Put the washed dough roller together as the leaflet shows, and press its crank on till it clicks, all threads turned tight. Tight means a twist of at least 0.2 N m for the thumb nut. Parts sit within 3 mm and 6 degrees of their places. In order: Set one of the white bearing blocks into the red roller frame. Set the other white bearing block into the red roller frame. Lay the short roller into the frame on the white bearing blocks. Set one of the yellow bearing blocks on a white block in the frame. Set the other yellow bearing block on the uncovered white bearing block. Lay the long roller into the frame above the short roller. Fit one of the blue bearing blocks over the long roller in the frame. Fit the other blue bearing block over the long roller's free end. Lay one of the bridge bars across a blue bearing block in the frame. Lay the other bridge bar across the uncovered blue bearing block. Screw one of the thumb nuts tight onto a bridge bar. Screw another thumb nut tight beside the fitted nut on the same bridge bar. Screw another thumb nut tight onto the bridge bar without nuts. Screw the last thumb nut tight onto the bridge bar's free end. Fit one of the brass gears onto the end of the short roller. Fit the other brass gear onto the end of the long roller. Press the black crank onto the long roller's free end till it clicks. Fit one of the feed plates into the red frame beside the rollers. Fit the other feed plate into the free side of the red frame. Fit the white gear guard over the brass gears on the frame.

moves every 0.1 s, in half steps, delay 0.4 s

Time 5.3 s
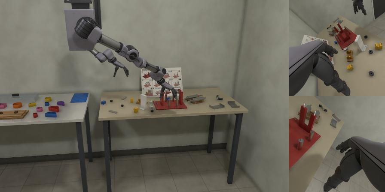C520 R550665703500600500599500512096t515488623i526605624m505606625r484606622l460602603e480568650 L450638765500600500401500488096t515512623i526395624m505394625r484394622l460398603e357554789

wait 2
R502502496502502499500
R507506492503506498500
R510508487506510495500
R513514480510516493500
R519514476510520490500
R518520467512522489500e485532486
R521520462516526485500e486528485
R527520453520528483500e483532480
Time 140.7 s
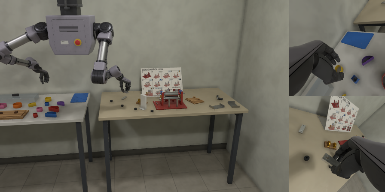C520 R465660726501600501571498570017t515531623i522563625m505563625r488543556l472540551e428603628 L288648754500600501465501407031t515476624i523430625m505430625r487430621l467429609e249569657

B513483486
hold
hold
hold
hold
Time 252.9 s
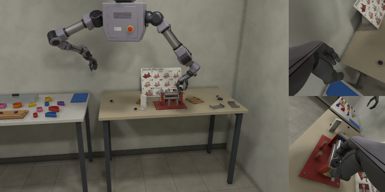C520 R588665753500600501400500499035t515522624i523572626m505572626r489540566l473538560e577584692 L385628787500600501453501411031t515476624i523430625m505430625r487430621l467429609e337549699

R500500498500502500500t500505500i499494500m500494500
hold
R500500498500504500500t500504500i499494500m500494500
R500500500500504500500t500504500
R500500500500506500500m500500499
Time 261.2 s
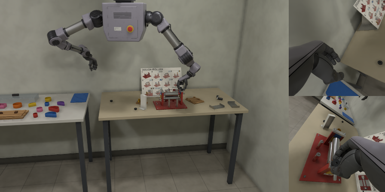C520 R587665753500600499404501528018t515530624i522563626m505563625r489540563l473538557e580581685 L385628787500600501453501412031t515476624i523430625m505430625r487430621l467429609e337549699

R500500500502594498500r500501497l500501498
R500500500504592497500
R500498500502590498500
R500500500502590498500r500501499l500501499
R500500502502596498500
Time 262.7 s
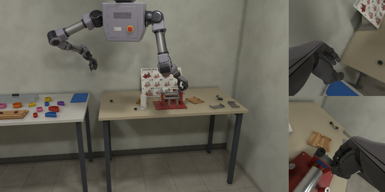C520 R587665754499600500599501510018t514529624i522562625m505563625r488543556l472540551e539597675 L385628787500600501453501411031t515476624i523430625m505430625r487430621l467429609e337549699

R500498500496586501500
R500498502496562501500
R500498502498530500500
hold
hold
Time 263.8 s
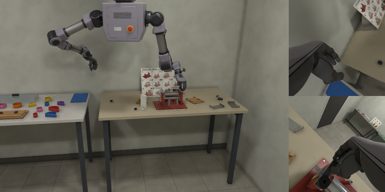C520 R588665753500600500536500407019t514530624i522563626m505564625r488543556l472540551e544599706 L385628787500600501453501411031t515476624i523430625m505430625r487430621l467429609e337549699

R500500502500450500500i500501500m500501500
R498500500500420500500t500496500i500504500m500504500
R496502499500398500500t501494500i501507500m500507500r500498504l500499503
R498502498500384500500r500499505l500499504
R498502498500378500500m500503500r500499505l500499504
R498500498502374500500r500499505l500499504
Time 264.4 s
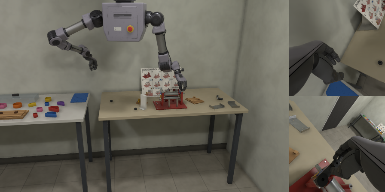C520 R588665754500600500552500415023t514527624i522565625m505566625r488543556l472540551e542599703 L385628787500600501453501411031t515476624i523430625m505430625r487430621l467429609e337549699

R498498498502376500500r500499505l500499504
R497500496502374502500l500499503
R498500498502374502500
R499498496502380502500l500500501
R500498498502390502500
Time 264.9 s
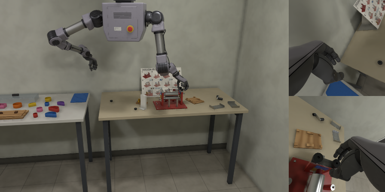C520 R587665754500600499600500496035t515522624i523572625m505572625r489541562l473539556e537599679 L385628787500600501453501412031t515476624i523430625m505430625r487430621l467429609e337549699

R502498498502396502500
R502498498502404502500
R502498498502408502500
R502500500500410502500
R502500500498410502500
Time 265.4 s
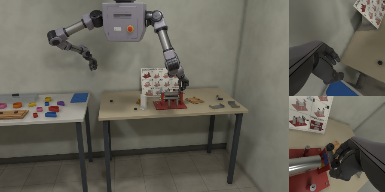C520 R587665753501600498552501586035t515522624i523572625m505572625r489540566l473538559e554588660 L385628787500600501453501412031t515476624i523430625m505430625r487430621l467429609e337549699

R502498500499410504500
R498498500499404504500
R498498502499390504500
R500498502499382504500
R500498502499374504500
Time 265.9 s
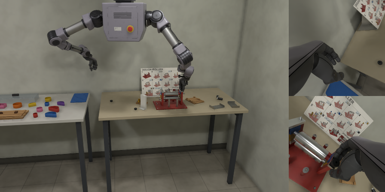C520 R588666753502600499473501596035t515522624i523572625m505571625r489540566l473538559e575577663 L385628787500600501453501412031t515476624i523430625m505430625r487430621l467429609e337549699

R500498500499388504500
R498498500496412503500
R500498500496440501500
R498498500496470501500
R500498500498490500500
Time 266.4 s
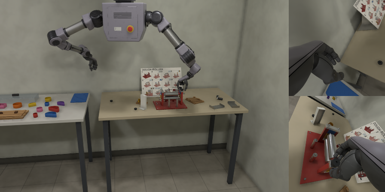C520 R588666753501600501405501532035t515522624i523572625m505572625r489540566l473538559e580580684 L385628787500600501453501411031t515476624i523430625m505430625r487430621l467429609e337549699

hold
R500500500
Rt500502500i500497500m500498500
R500500500500502500500t500506500i499494500m500494500
Rt500509500i499494500m500491500
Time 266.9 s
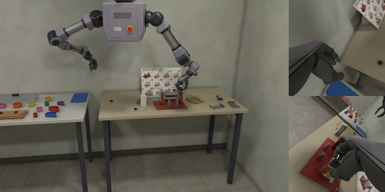C520 R588665753500600500401500486035t515522624i523572625m505572625r489540566l473538559e575585696 L385628787500600501453501411031t515476624i523430625m505430625r487430621l467429609e337549699

R502500500500502500500t500509500i499495500m500495500
R500502500500504500500t500503500i499494500m500495500
R500500500500506500500t500503499i500497499m500498499
R500500500500508500500t502520493i499489496m500490496r500500498l500500498
R500500500500516500500t504534485i499482493m500483492r500500497
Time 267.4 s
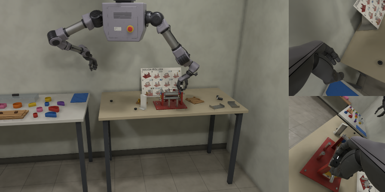C520 R588665753500600500401500487022t515528624i522566626m505565625r489540566l473538559e576585696 L385628787500600501453501411031t515476624i523430625m505430625r487430621l467429609e337549699

R500500500500532500500t505537482i498481492m500482491r500500497l500500497
R500500498500558500500i498480492m500482491r500500497
R500500498500582500500t505535484i498481493m500482492r500500497l500500498
R498500500500602500500t505533484m500483492r500500497l500500498
R498500500502614498500t505531486i499483494m500484493r500501497l500500498
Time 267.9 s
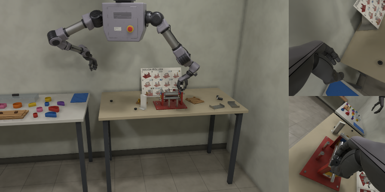C520 R588665753500600500400500496017t514531624i522564625m505563625r489541563l473538557e576585694 L385628787500600501453501411031t515476624i523430625m505430625r487430621l467429609e337549699

R498500500502612498500t505529488i499484495m500485494r500501497l500501498
R498502500502608500500t504527489m500486494r500501497l500501498
R498502500502600500500t504525490i499485495m500487494r500501498l500501498
R498500500504594499500t503524491i499486495m500488495l500501498
R498500502504592497500t503522492i499487496m500489496r500501499
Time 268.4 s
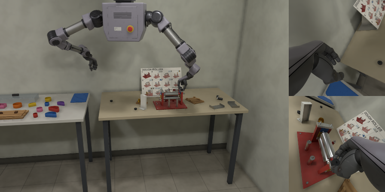C520 R588665753501600498429502570017t514532624i522564625m505563625r488541559l473538554e582577676 L385628787500600501453501412031t515476624i523430625m505430625r487430621l467429609e337549699

R498500502502590498500l500501499
R498500502500590498500
R498502502500596498500t502522492
R499502504499606496500
R499502504499614496500
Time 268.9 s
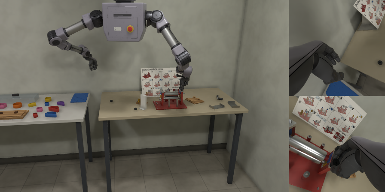C520 R587665753499600499506501600017t516531624i522564625m505563625r488543556l472540551e570579660 L385628787500600501453501411031t515476624i523430625m505430625r487430621l467429609e337549699

R501502504499620496500
R503500504499622496500
R503500504500622498500
R503500504498622498500
R502500502498622498500
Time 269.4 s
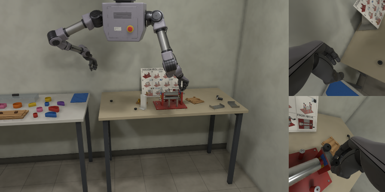C520 R587665753499600500582501557017t515530624i522563625m505563625r488543556l472540551e548591663 L385628787500600501453501411031t515476624i523430625m505430625r487430621l467429609e337549699

R502500502498624498500
R502500502498624498500
R502500502496610501500
R502500502496586501500
R500500500496556501500t507524492i499489497m500488495
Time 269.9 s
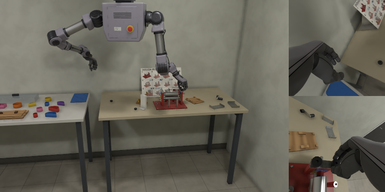C520 R587665753500600501590501456018t514530624i522563625m505563625r488543556l472540551e537600686 L385628787500600501453501411031t515476624i523430625m505430625r487430621l467429609e337549699

R498500500498524500500
hold
hold
Rt507521493i499491497
Rt503511497i500495499m500494498
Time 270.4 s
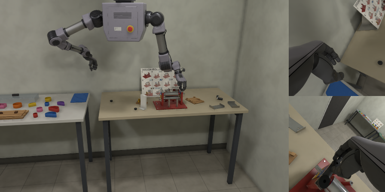C520 R588665754501600500536500407017t512531624i522562625m505564625r488543556l472540551e544599706 L385628787500600501453501411031t515476624i523430625m505430625r487430621l467429609e337549699

Rt499500500i500499500m500499500
Rt499500500i500501500m500501500
R498500500500498500500t500499500
R498500500500492500500i500501500m500501500
R498500500500482500500t501499500i500501500
R500502500500458500500t501496499i500505499m500504499
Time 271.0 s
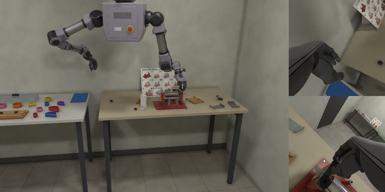C520 R588665754501600500536499407019t513530624i522563626m505565626r488543556l472540551e544599706 L385628787500600501453501411031t515476624i523430625m505430625r487430621l467429609e337549699

R498502500500422500500t501493500i501509499m500507499r500498505l500499504
R498502498500400500500t501494500i501507499r500497506l501497505
R498500498500390500500t501497500i500503500m500502500r500498508l501498506
R498500498500398500500t501499500l500499504
R498498498502420500500r500500504l500500503
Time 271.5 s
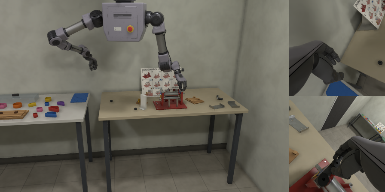C520 R588665754500600500549499413025t513527624i522566625m505568626r488543556l472540551e542599704 L385628787500600501453501411031t515476624i523430625m505430625r487430621l467429609e337549699

R500498500502450500500l500500502
R502500500502476500500
R500500502
hold
hold
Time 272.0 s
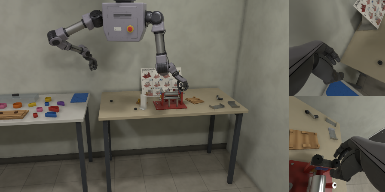C520 R587665754500600499598500479036t514522624i523572625m505572625r489540565l473538558e537599684 L385628787500600501453501412031t515476624i523430625m505430625r487430621l467429609e337549699

R500500498t501503500i500498500m500497500
R498500498500502500500t501506500i499495500m500493500
Rt500509500i499492500m500491500
R498500500500502500500t500510500i499490500m500490500
R500500500500504500500t500503500i500496500m500498500
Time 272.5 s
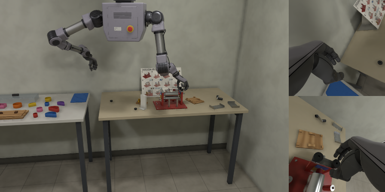C520 R587665754500600500599500489036t514522624i523572625m505572625r489540566l473538559e537599680 L385628787500600501453501411031t515476624i523430625m505430625r487430621l467429609e337549699

R500500500500506500500t501505498i500498499m500496498
R498500500500508500500t502523491i499490496m500488494r500500498l500500498
R498500500500510500500t504531487i499486495m500484493r500500497
R498500500500522500500t504529488i499486495r500500497l500500497
R498500500500536500500i499485495m500484493r500500497
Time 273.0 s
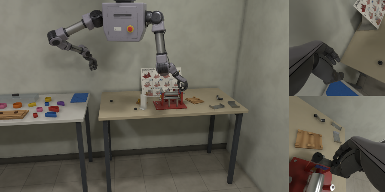C520 R587665754500600500599500487020t515529624i522564625m505564626r489540566l473538559e537599681 L385628787500600501453501411031t515476624i523430625m505430625r487430621l467429609e337549699

R498500500500552500500t505532486i499483494m500481492r500500497l500500498
R496500501500568500500t507536483i498481493m500479490r500500497l500500498
R498500500500590502500t509539480i498479492m500477488r500500497l500500498
R498500500500606502500t509538480i498480492r500501497l500501498
R498500500498596502500t510536481l500501498
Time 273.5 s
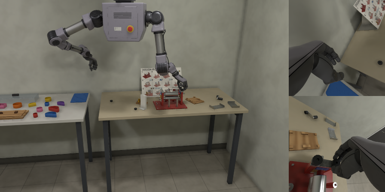C520 R587665754501600500595500467017t513532623i522563625m505564625r489540562l473538556e536600685 L385628787500600501453501411031t515476624i523430625m505430625r487430621l467429609e337549699

R496500501498570502500t512535483i499483493m500478489r500501498l500501498
R494500499498540502500t514533485i499484494r500501499l500501498
Rt514532486i499485495m500479490r500501499
Rt514531486i499487495m500480490r500501499l500501499
Rt507529487m500480491r500501499
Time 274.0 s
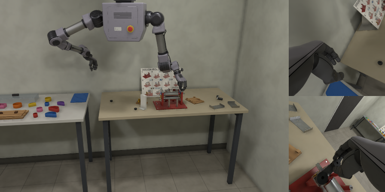C520 R588665754501600500546500411016t508532623i522562624m505565626r488541557l473539553e542599703 L385628787500600501453501411031t515476624i523430625m505430625r487430621l467429609e337549699

Rt506528488i499489496
Lt500504501i500495501m500498500r500501500
Lt500515502i502483502m500489502r501511495l501506499
Lt500527501i502474501m500476502r502528475l504521489
Lt500529498i502475499m500470500r502527459l506534468
Lt501521497i502483497m500476498r500515456l505525459
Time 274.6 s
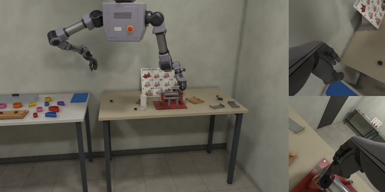C520 R588665754501600500536500407016t515532623i522561624m505565626r488543556l472540551e544599707 L385628787500600501453501411031t515476624i523430625m505430625r487430621l467429609e337549699

Li501491498r500502473l501509468
Lt500504499l499498484
Lr500500496l500499493
Rt505521492i499491497m500485493 L498502500t500499501i500502501m500501500
Rt502507498i500497499m500494498 L512518496500502500500t500495501i500505500m500505500
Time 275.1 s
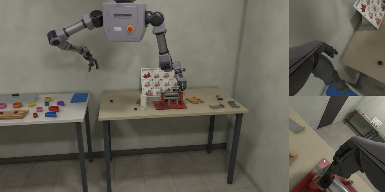C520 R588665754501600500536500407016t515532623i522561625m505565626r488543555l472540551e544599707 L385628787500600501453501411096t515510624i526397625m505396626r489461573l474464571e337549699

Rt500499500i500501500m500499500 L527538492500506500500t500492501i499508500m500508500l500500499
Rm500499500 L550562485500514500500t500490501i499509500m500510500
Rt500499500m500500499 L560576483500522502500t500489501i499509500m500511500
Ri500499500m500501500 L570584482500526500500i499509500m500511500
Rt500498500i500500499m500503500 L568584484498530500500i499510500m500511500
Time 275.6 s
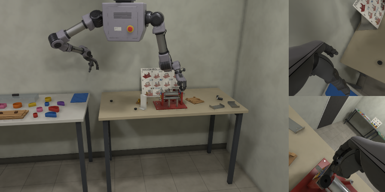C520 R588665754501600500536500407018t515532623i522563625m505567626r488543555l472540551e544598707 L387631787500600501453501412095t515510623i525401626m505397625r489460566l473463560e339553697

Rt500492500i500505499m500506500r500499503l500499502 L566586485498532500500t500498498i499510500m500510500
R498498502t500492500i501507499m500505499r500499505l501498505 L565584485500534500500t500495499i499511500m500510500
R500482502i501507500m500502499r500499505l501498505 L564588483500534500500t500491500i500505500m500510500
R500464500500496500500i500503501r500499506l500499505 L563588485500532500500t500490500i500505500m500505500
R498452500500482500500t500499501i500499501r500499505l500500504 L561590485500530500500t500489500i500504500m500504500
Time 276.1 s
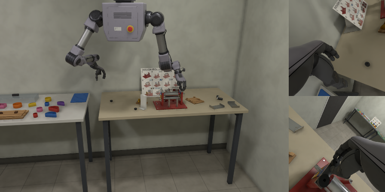C520 R587665754500600500535500406024t515529624i522567625m505569626r488543556l472540551e544599707 L403651782500600500435500424066t515497625i524416626m505415625r489460566l473463560e371585687

R496450503500462500500r500499504 L555592486500526500500t500499500i500502500
R494458503500446500500 L543594488500520502500t500496499i500504499m500505499r500500498l500500499
R492468503500438500500 L529590492500514502500t500499500i500501500m500501500r500500499l500499500
R490474503500432500500 L514574496500508500500t500495500l500500501
R491476505500432500500 L504550499i500501500m500501500l500500501
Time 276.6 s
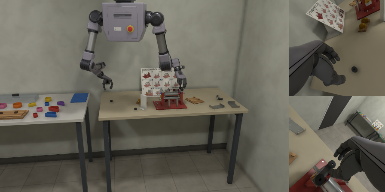C520 R587658754500600500543500410036t515521624i523573625m505572625r489541564l473538559e544599704 L419674778500600500416500445042t515483624i523427626m505426625r489460566l473463560e395596691

R491478505500432500500 L498530500t500499500i500499500m500499500r500500501
R492480503500432500500 L500518498t500499500i500499500
R492480503500432500500 L500508500m500499500
R492480503500434500500 L500502500
R493480505502432500500
